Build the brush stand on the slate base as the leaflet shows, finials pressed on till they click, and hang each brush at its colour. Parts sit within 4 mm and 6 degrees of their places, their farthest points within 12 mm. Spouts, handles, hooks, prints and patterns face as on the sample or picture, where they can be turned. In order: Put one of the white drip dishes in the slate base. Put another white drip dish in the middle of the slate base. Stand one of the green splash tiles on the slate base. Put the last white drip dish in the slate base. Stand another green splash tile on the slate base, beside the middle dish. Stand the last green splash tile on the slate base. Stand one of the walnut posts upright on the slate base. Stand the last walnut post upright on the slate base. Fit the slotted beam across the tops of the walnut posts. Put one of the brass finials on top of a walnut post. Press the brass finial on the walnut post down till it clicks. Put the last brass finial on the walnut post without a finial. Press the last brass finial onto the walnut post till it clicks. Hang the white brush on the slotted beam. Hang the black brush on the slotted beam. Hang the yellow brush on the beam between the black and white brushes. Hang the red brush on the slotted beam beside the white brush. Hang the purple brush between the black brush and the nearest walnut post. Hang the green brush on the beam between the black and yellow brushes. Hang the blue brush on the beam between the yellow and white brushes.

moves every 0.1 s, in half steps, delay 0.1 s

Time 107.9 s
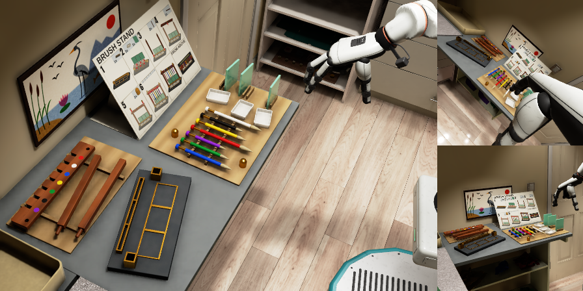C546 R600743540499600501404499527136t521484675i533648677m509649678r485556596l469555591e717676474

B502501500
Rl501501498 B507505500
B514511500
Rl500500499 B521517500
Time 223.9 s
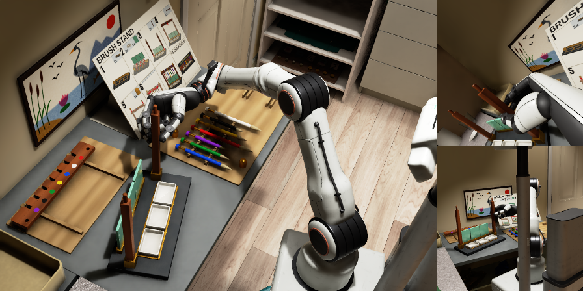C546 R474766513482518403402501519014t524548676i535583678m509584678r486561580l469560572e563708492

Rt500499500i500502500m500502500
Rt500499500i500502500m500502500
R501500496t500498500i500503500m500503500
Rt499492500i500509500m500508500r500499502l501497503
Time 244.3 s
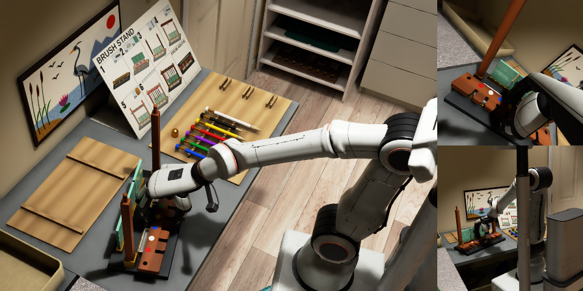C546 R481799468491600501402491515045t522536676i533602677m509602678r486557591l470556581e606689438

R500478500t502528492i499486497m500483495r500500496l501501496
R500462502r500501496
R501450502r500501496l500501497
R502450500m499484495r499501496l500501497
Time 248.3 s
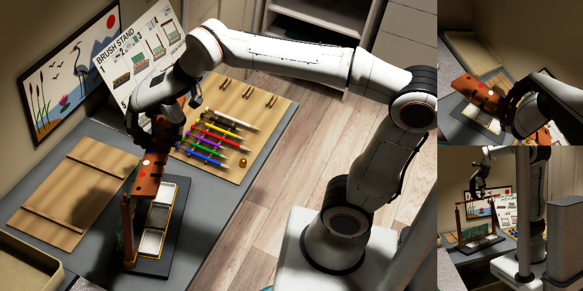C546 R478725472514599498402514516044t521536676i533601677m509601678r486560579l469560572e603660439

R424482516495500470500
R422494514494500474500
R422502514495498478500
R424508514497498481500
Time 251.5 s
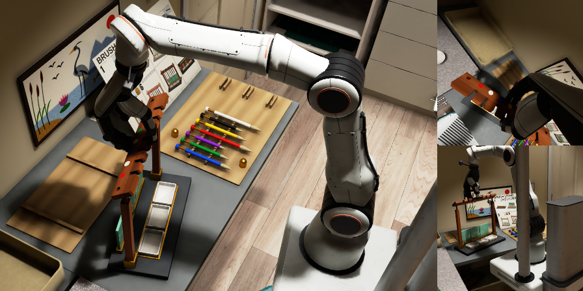C546 R468730474546588491413547515044t521536676i533601677m509601678r486560579l469560572e567663451

R506498499
R505498497
R507498498500498500500
R509498498500496500500
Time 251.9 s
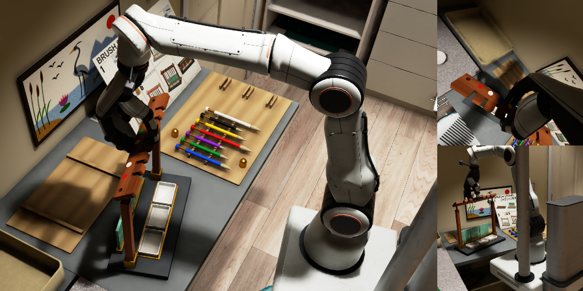C546 R468730473546588491413547515044t521536676i533601677m509601678r486560579l469560572e567663450

R509498498501498504500
R511498499503498513500
R515496498503498521500
R517498498503500530500
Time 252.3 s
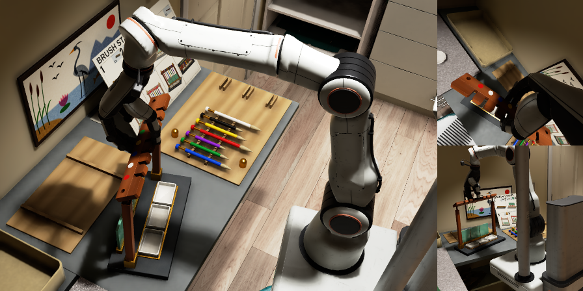C546 R469730473541591493410541514044t521536676i533601677m509601678r486560579l469560572e571662449

R516500500506500534500
R516500500505500536500
R517502498505500538500
R516504500505500536500
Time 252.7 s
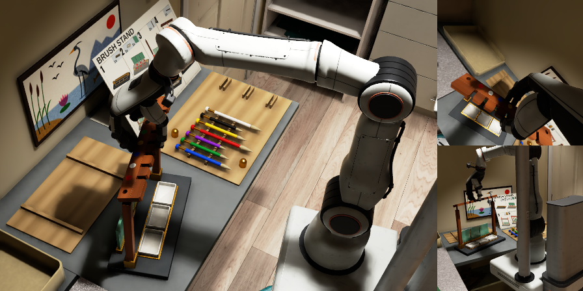C546 R471731473517599497403517515044t521536676i533601677m509601678r486560579l469560572e589659444

R515506499506500534500
R510508500504500532500
R508506500502500519500
hold
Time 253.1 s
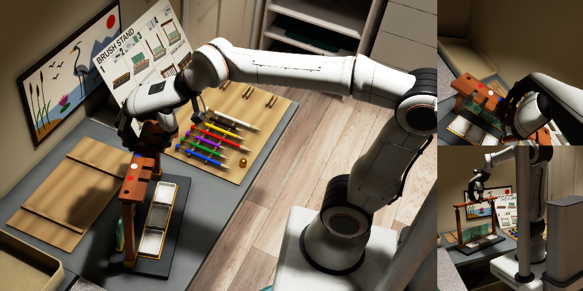C546 R472732473493600501401493514044t521536676i533601677m509601678r486560579l469560572e606661438

R500498502
hold
hold
hold
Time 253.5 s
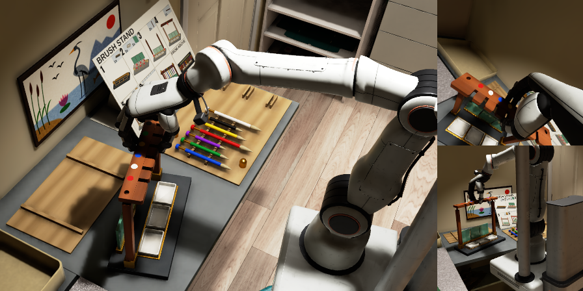C546 R472733473492600501401492514044t521536676i533601677m509601678r486560579l469560572e607661438

hold
hold
R500498500500500502500
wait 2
R496510501
R492518500
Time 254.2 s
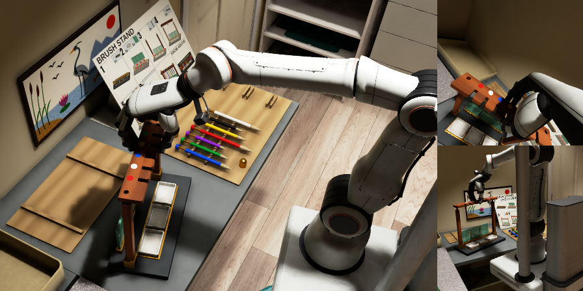C546 R472732473491600501401491514044t521536676i533601677m509601678r486560579l469560572e607661437

R494520501
R498514500
R502510500
R502506500
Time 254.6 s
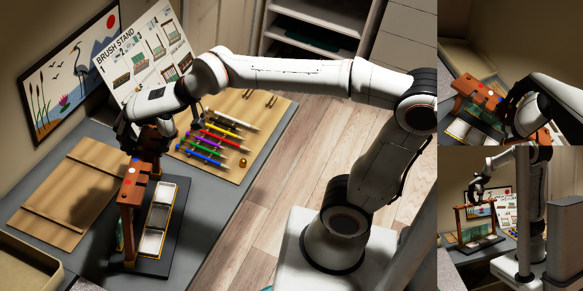C546 R470737473492600501401492514044t521536676i533601677m509601678r486560579l469560572e605661438

hold
R500500500
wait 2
R502502500t500522495i499491499m500488497r500501500
R502504500t500507499i500497500m500496499
Rt500499500i500501500m500501500r500499500
Rt500499500r500499500
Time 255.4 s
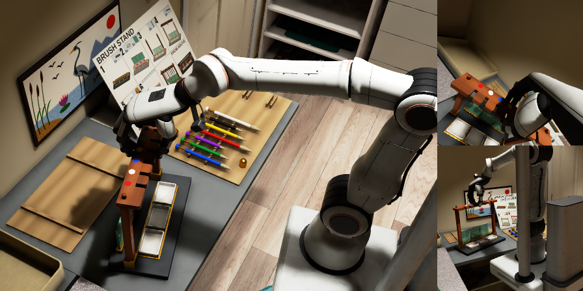C546 R470737473491600501401491514045t521535676i533602678m509601678r486560580l469560572e605660438

Rt500499500i500502500m500502500
R500498502t500498500i500502500m500502500
R500482502t500493500i500506500m500506500r500500502l500499502
R501464504t500489500i500508500m500507500r500497504
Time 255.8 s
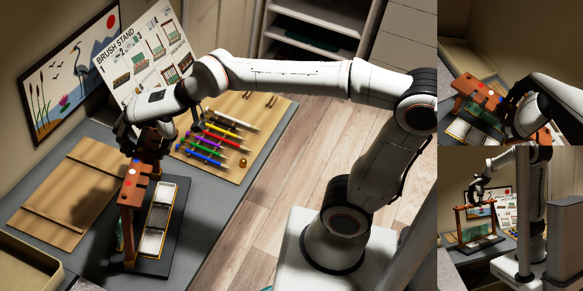C546 R470738473491600501401491514050t521533676i534604678m509603678r486559580l469560572e605660438

R506448524500496498500t500490500i500505500m500505500r500498508l501497507
R511444548500490498500t500495500i500501500r500499506l502496506
R514450576499486498500t500499500r500500504l501498507
R516460595499482498500t500501500r500500503l500499506
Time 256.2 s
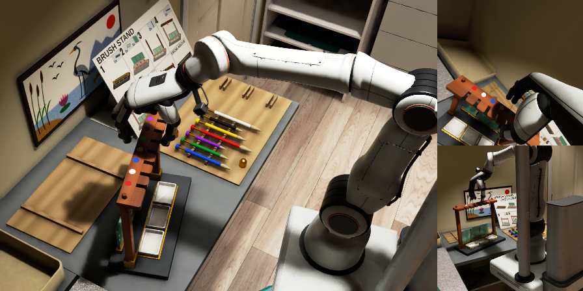C546 R472728478492600501401492511067t521522676i534610678m509610678r486557587l470556579e604660438

R517468605500480498500r500500503l500501504
R519476608501480496500r500500503l501500502
R519496606501480496500r500500503l501500501
R518518603501480496500r500500503
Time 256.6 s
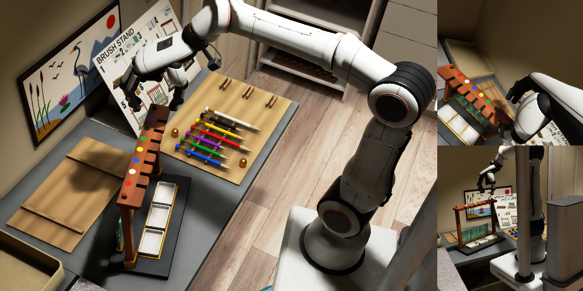C546 R476721500494600500400494496066t521523676i534610678m509610678r486557591l470556584e593659442

R519542597501482496500
R517560591501484496500
R515574580501486496500
R513580571500488498500
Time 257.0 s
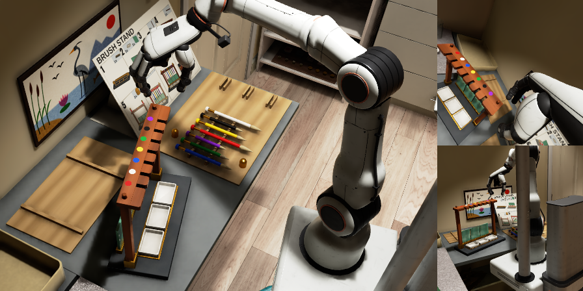C546 R480729521496600499402496482066t521523676i534610678m509610678r486557594l470555585e581661455

R513586563502488499500
R514588559502488499500
R513590555502490499500
R511592554502490499500
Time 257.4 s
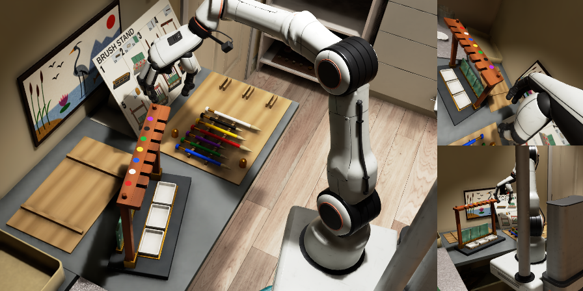C546 R483747536498600499404498472066t521523676i534610678m509610678r486557594l470555585e573665469

R511590554502490499500
R511592554500490498500
R512592552502490499500
R513592548502490499500
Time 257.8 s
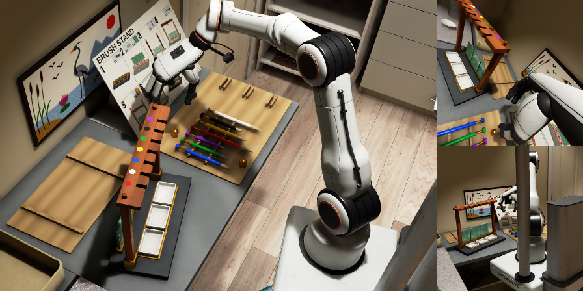C546 R485768548500600499407499464066t521523676i534610678m509610678r486557594l470555585e567673483

R509582537502492500500
R506576524
R503556511502498500500
R503534503
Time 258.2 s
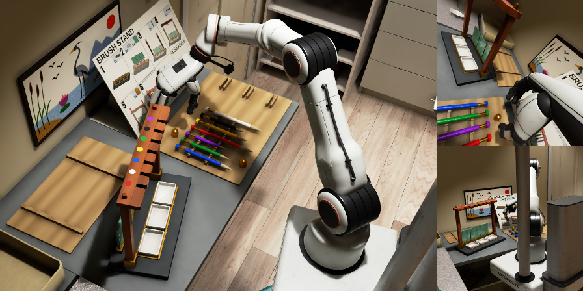C546 R487787557500600499409500459066t521523676i534610678m509610678r486557594l470555585e562682495

R502514499
hold
hold
hold
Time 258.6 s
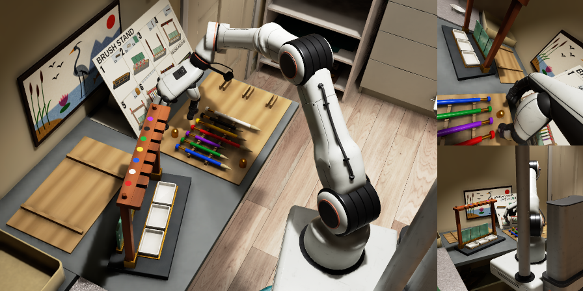C546 R487793558500600500409500458066t521523676i534610678m509610678r486557594l470555585e561684496

hold
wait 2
R501498496
R501496494
hold
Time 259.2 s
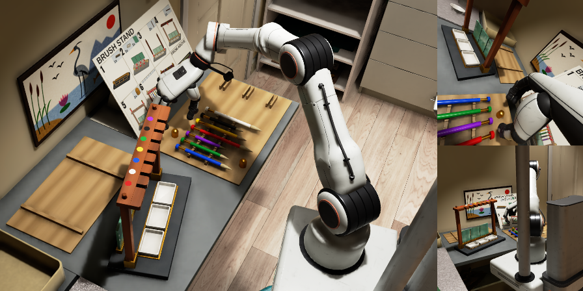C546 R487792558500600500409500458066t521523676i534610678m509610678r486557594l470555585e561684496

hold
hold
R500514498t500505500i500495500m500494500
R500528498t500511500i500490500m500489500
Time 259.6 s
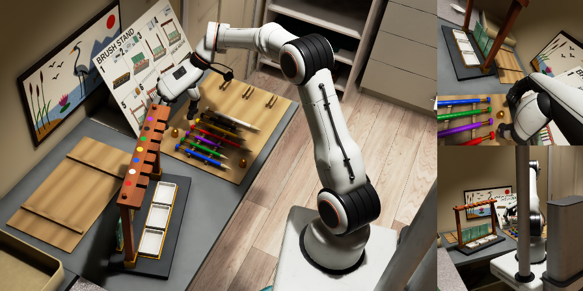C546 R487792558500600500409500459066t521523676i534610678m509610678r486557594l470555585e561683496

R500542498t500512500i500489500m500488500
R500546500502500500500t500510500i500489500m500489500
R500542498t500508500i500496500m500495500
R500528498t500502500i500496500m500496500
